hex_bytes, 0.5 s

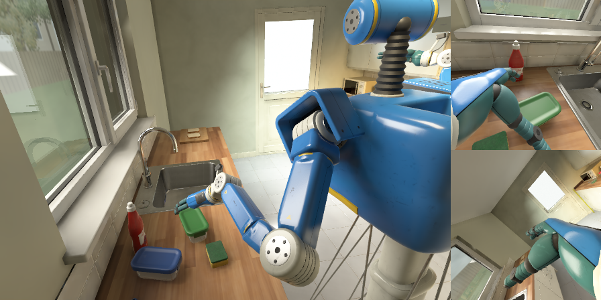R 717 72 1162, -97 -1 22, 22 0 97, 96, tips 15 -12 123, 21 106 124, 4 106 125. L -138 557 784, -9 73 67, 95 -13 28, 96, tips 15 36 106, 21 -130 107, 4 -130 108. Base. Camera 737, -2 39 92, 100 5 0

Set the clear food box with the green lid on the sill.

80080080080080080000080080080080080080080080080072879B93F80B7E87E2000800800800800800800800800800800800800
